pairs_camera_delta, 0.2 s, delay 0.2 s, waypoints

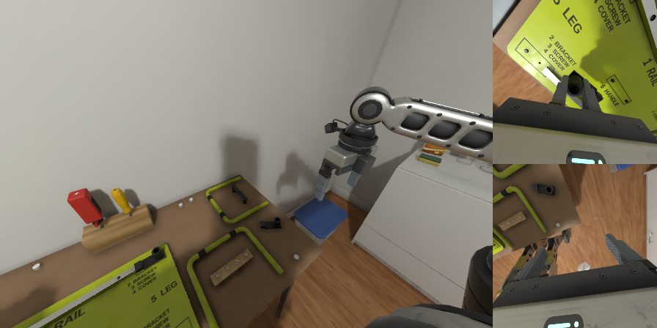R 236 62 429, 0 83 56, 90 -24 36, 110. L -458 439 205, 0 84 55, 25 -53 81, 25. Base. Head -26 34. Camera 561, 0 -83 -55

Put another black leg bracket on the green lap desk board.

R: position x=+0 y=+0 z=+0 rotation rx=-0.5 ry=+0.0 rz=+0.1 | L: position x=-27 y=+35 z=-43 rotation rx=+0.0 ry=+3.3 rz=+2.2 grip=-25 | base forward=+0 left=+0 turn_left=+0.0
